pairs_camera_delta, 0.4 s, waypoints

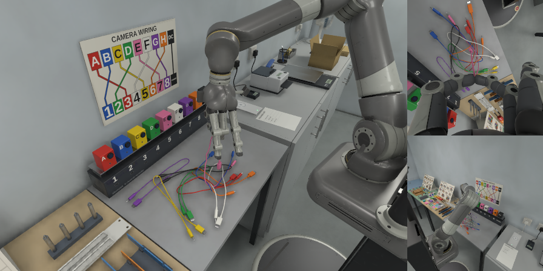R 38 -2 766, -4 86 51, 34 50 -80, 0, tips 0 -12 159, 30 108 170, 0 8 161, -30 94 177. Base. Camera 1558, 1 -80 -60

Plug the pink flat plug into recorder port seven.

position x=-40 y=-17 z=-83 rotation rx=+0.0 ry=-0.3 rz=+0.3 thumb thumb_x=+0 thumb_y=+11 thumb_z=-7 index index_x=+0 index_y=-1 index_z=+1 middle middle_x=+0 middle_y=-17 middle_z=-11 ring ring_x=+0 ring_y=+1 ring_z=-1 | base forward=+0 left=+0 turn_left=+0.0
